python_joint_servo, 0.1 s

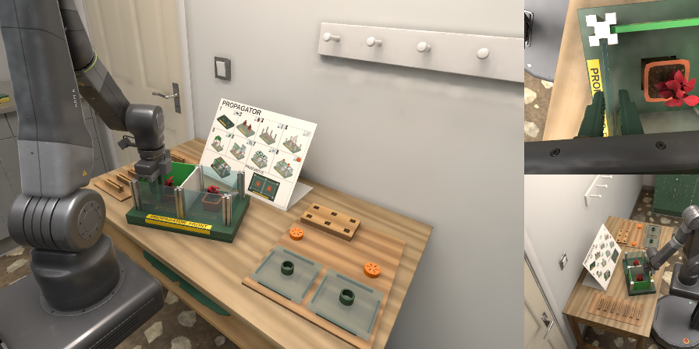R joints -32 21 123 0 36 -82, 332 92 106, 0 0 -100, 92 40 0, 15. Torso joints 488. Base. Camera -89 -568 600, 71 50 -50, 60 -80 4
arm.servo_j([-0.555, 0.361, 2.143, 0.001, 0.635, -1.430])
arm.gripper.move(0.015)
torso.move(0.488)
base.move(0.000, 0.000, 0.000)

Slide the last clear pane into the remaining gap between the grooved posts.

arm.gripper.move(0.024)
